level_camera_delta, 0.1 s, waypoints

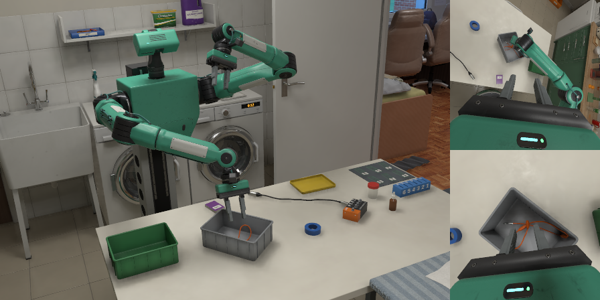R 1 832 1413, 12 92 -36, -95 1 -31, 38. L -40 430 1701, -10 79 -60, -81 -42 -41, 40. Camera 953, -2 38 93, 100 5 0

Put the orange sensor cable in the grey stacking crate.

R498436505501500500506 L500500500
